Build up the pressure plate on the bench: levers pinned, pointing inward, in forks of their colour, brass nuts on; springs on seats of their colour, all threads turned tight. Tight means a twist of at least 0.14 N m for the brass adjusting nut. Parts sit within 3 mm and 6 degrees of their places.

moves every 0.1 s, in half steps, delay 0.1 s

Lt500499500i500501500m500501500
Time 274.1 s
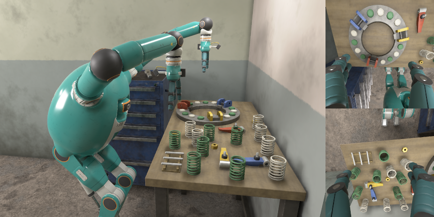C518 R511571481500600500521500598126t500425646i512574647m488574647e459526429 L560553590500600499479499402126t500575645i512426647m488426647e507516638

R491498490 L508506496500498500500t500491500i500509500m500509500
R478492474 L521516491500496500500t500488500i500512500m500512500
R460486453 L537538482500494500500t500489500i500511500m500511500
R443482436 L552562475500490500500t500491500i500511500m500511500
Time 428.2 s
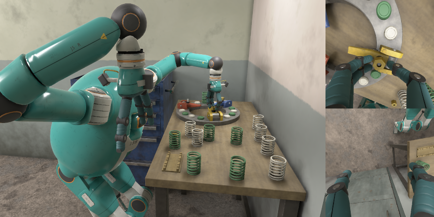C518 R484558379500600500530500595126t500425646i512574647m488574647e419534368 L570602560501600500545500411032t500525645i512476646m488476647e522544618

L500500500498380499500
L500500500500382500500
L502500501500382500500
L501500503500380500500
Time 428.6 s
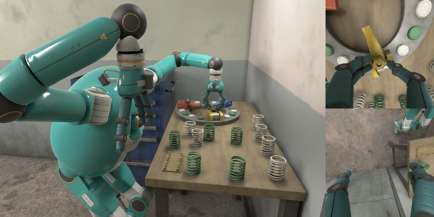C518 R484558378500600500530500595126t500425646i512574647m488574647e419534368 L570602560501600500598499478032t500525645i512476646m488476647e522545618

L499500502498380499500
L499500502498380499500
L500500500500380500500e498492499
L500500500500380500500
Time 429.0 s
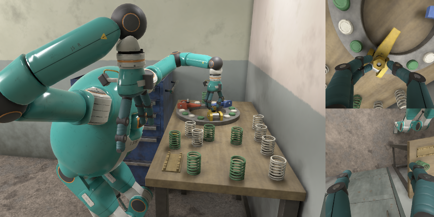C518 R484558379500600500530500595126t500425646i512574647m488574647e419534368 L570602560501600500578499563032t500525645i512476646m488476647e521545618

L498498499498382499500
L497500501498396499500
L500500500500418500500
L500500500500452500500
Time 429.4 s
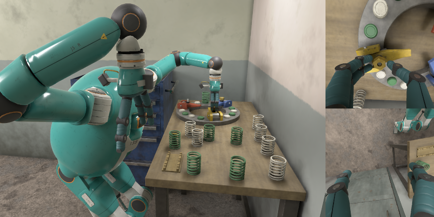C518 R484558378500600500530500595126t500425646i512574647m488574647e419534368 L569602560501600500516500599032t500525645i512476646m488476647e521543618

hold
hold
hold
Lt500496500i500504500m500505500
hold
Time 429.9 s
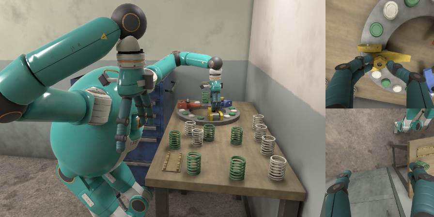C518 R484558378500600500530500595126t500425646i512574647m488574647e419534368 L569602560501600500495500600032t500525645i512476646m488476647e521544618

Li500504500m500505500
Lt500496501i500504501m500505500
Lt500501500i500499500m500501500
Lt500488496i500509497m500510497
Lt500476488i500518492m500518492
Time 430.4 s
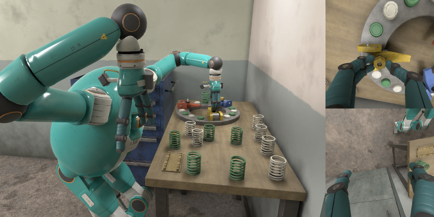C518 R484558378500600500530500595126t500425646i512574647m488574647e419534368 L569602560501600500495500600023t500521646i512480647m488481647e521544618

Lt500470484i500523490m500523489
L500500500500518500500t500473486m500519492
L498500499500550500500t500473486i500523491m500519492
L498500499502582501500t500472486i500524490
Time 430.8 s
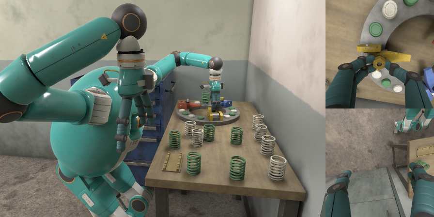C518 R484558379500600500530500595126t500425646i512574647m488574647e419534368 L570602560501600500500500600017t500517644i512482646m488486645e521544618

L500500500502606501500
L500500500502616501500t500473486
L500500500502618501500
L500500500502620501500
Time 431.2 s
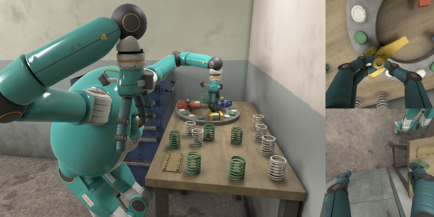C518 R484558378500600500530500595126t500425646i512574647m488574647e419534368 L570602560501600500566500575016t500517644i512481646m488486645e521544618

L500500500500620500500t500474487i500524490m500518493
L500500500500620500500
L500500500502620501500
L500500500503620499500
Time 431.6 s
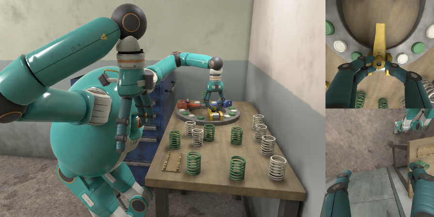C518 R484558378500600500530500595126t500425646i512574647m488574647e419534368 L569602560500600500600500496016t500517644i512481646m488486645e522545618

L502500501501620498500t500475488i500523491m500517493e496490500
L502500501500620500500t500476488i500522491m500516493
L500500500500620500500
L498502499500620500500
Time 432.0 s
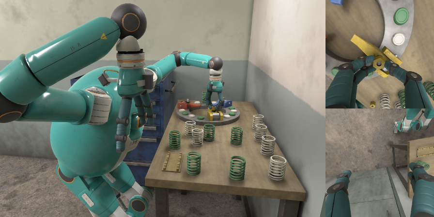C518 R484558378500600500530500595126t500425646i512574647m488574647e419534368 L569602560501600500559500419016t500517644i512481646m488486645e522544617

L500500500500620500500t500477489m500515494
L500500500502620501500
L500500500500620500500
L500500500500620500500
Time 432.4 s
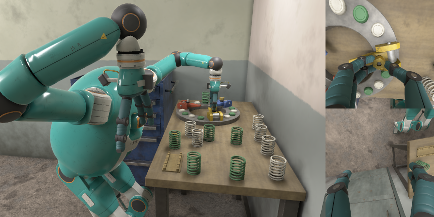C518 R484558378500600500530500595126t500425646i512574647m488574647e419534368 L569602560501600500474500403016t500517644i512481646m488486645e522544618

L500500500500620500500
L499500497500620500500
L499500497500620500500
L499500497502622501500
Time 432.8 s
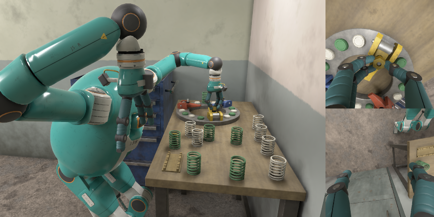C518 R484558379500600500530500595126t500425646i512574647m488574647e419534368 L569602560501600500409501459016t500517644i512481646m488486645e521544618

L499500497501622503500
L499500497499612502500
L499500497499596502500
L498500495500568500500
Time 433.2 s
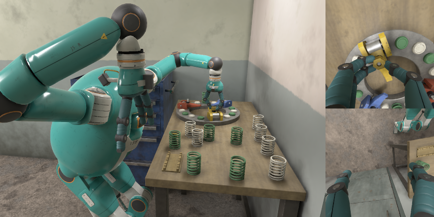C518 R484558379500600500530500595126t500425646i512574647m488574647e419534368 L569602561501600500406501535016t500517644i512481646m488486645e521545618

L500500496500534500500
hold
hold
Lt500483492i500516494m500511496
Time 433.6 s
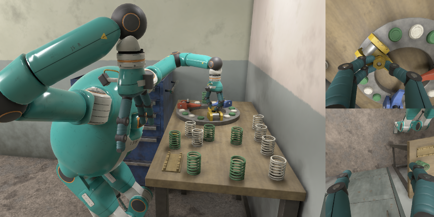C518 R484558379500600500530500595126t500425646i512574647m488574647e419534368 L569602561501600500428501570016t500517644i512481646m488486645e521545618

Lt500494498i500506499m500504499
Lt500501500i500499500m500499500
Lt500502500i500498500m500498500
Lt500502500i500496500m500496500
Lt500502500
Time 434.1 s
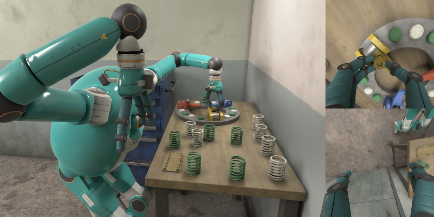C518 R484558379500600500530500595126t500425646i512574647m488574647e419534368 L569602560501600500428501570021t500520645i512480646m488484646e521545618

Li500498500m500497500
Lt500501500
L500500500500494500500
L500500500500462500500e501494496
